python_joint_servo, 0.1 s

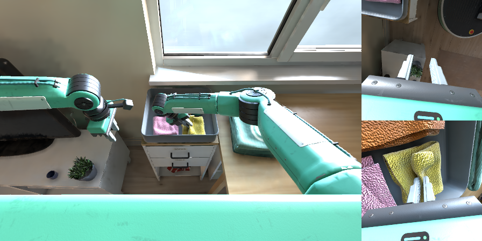R joints 69 1 -103 67 62 -106 71, 576 -43 795, 1 -62 -79, 1 -79 62, 8. L joints 101 59 -113 133 84 -76 -16, 416 248 974, 1 0 -100, -100 -1 -1, 36. Torso joints 679. Base. Head 0 54. Camera 128 2 1460, 58 0 -81, 0 -100 0
right.servo_j([1.207, 0.018, -1.806, 1.177, 1.090, -1.850, 1.242])
right.gripper.move(0.008)
left.servo_j([1.769, 1.029, -1.980, 2.322, 1.467, -1.329, -0.278])
left.gripper.move(0.036)
torso.move(0.679)
base.move(0.000, 0.000, 0.000)
head.move(0.000, 0.948)

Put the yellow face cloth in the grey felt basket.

right.servo_j([1.207, 0.024, -1.798, 1.184, 1.091, -1.842, 1.242])
right.gripper.move(0.036)
